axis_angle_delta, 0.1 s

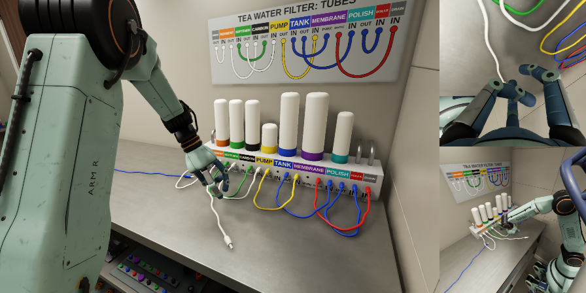R 415 53 78, 7 -45 -89, 11 -88 46, 31, tips 0 29 102, 18 11 147, -18 10 146. Base. Camera -52 -248 430, 80 49 -35, 50 -86 -6

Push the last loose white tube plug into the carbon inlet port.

position: -4.5 -3.2 -0.1; rotation: 0.10 0.01 -0.99 18.3; thumb: 0.0 0.0 0.1; index: 0.0 -0.1 0.1; middle: 0.0 0.0 0.0
base: 0.0 0.0 0.0
